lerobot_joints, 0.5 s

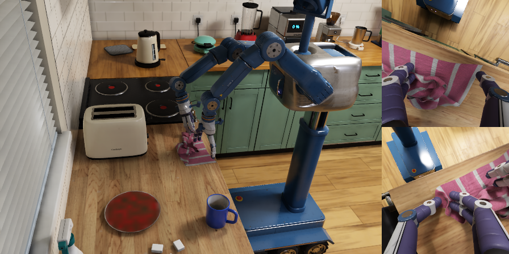R joints 110 -21 48 29 -73 -63, 597 40 18, -29 28 -91, 37 92 16, 14, tips 0 -16 145, 12 15 146, -12 16 146. L joints 134 -2 95 3 -37 -73, 573 213 33, 2 -2 -100, -31 95 -2, 120, tips 0 69 145, 12 -68 147, -12 -68 147. Torso joints 751. Camera 908 1398 931, -18 -82 -54, -98 19 5
{"right_j1.pos": 109.6, "right_j2.pos": -20.9, "right_j3.pos": 47.9, "right_j4.pos": 29.0, "right_j5.pos": -73.4, "right_j6.pos": -62.6, "right_grip.pos": 11, "right_thumb_x.pos": 0.0, "right_thumb_y.pos": -15.8, "right_thumb_z.pos": 145.3, "right_index_x.pos": 11.5, "right_index_y.pos": 15.5, "right_index_z.pos": 146.3, "right_middle_x.pos": -11.5, "right_middle_y.pos": 15.6, "right_middle_z.pos": 146.3, "left_j1.pos": 134.4, "left_j2.pos": -1.5, "left_j3.pos": 95.2, "left_j4.pos": 3.2, "left_j5.pos": -36.9, "left_j6.pos": -73.2, "left_grip.pos": 95, "left_thumb_x.pos": 0.0, "left_thumb_y.pos": 69.4, "left_thumb_z.pos": 145.5, "left_index_x.pos": 11.5, "left_index_y.pos": -67.9, "left_index_z.pos": 146.9, "left_middle_x.pos": -11.5, "left_middle_y.pos": -68.1, "left_middle_z.pos": 146.6, "t1.pos": 751.4}

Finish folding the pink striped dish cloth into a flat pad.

{"right_j1.pos": 106.1, "right_j2.pos": -21.0, "right_j3.pos": 40.9, "right_j4.pos": 25.7, "right_j5.pos": -77.8, "right_j6.pos": -57.7, "right_grip.pos": 0, "right_thumb_x.pos": 0.0, "right_thumb_y.pos": -6.4, "right_thumb_z.pos": 145.3, "right_index_x.pos": 11.5, "right_index_y.pos": 8.2, "right_index_z.pos": 146.3, "right_middle_x.pos": -11.5, "right_middle_y.pos": 8.3, "right_middle_z.pos": 146.2, "left_j1.pos": 134.3, "left_j2.pos": -1.5, "left_j3.pos": 95.1, "left_j4.pos": 3.2, "left_j5.pos": -37.0, "left_j6.pos": -73.2, "left_grip.pos": 95, "left_thumb_x.pos": 0.0, "left_thumb_y.pos": 68.5, "left_thumb_z.pos": 145.4, "left_index_x.pos": 11.5, "left_index_y.pos": -67.8, "left_index_z.pos": 147.0, "left_middle_x.pos": -11.5, "left_middle_y.pos": -68.3, "left_middle_z.pos": 146.3, "t1.pos": 751.3}
